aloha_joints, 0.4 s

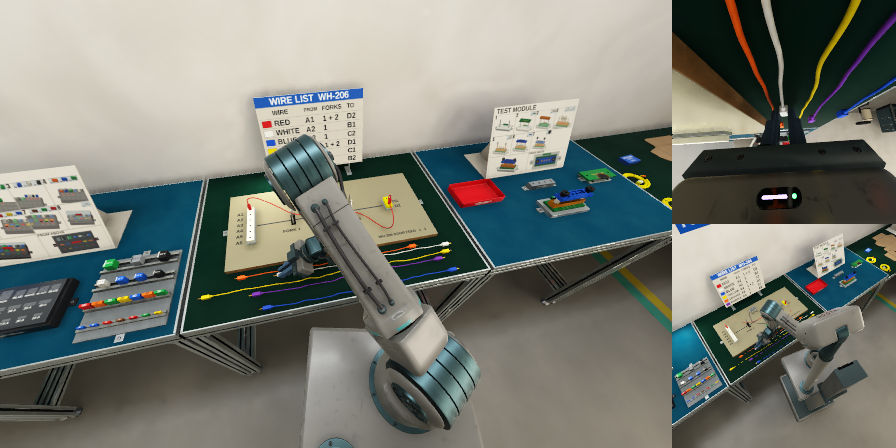R joints -44 53 -19 123 103 61 12, 374 342 871, -17 72 -67, -97 -23 0, 11. Torso joints 599. Base. Camera -1 152 1604, 62 2 -78, 3 -100 0
[-0.768, 0.916, -0.332, 2.146, 1.791, 1.061, 0.208, 0.10, 0.599, 0.000, 0.000, 0.000]

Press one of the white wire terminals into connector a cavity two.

[-0.857, 0.820, -0.351, 2.160, 1.756, 0.956, 0.230, 0.05, 0.599, 0.000, 0.000, 0.000]
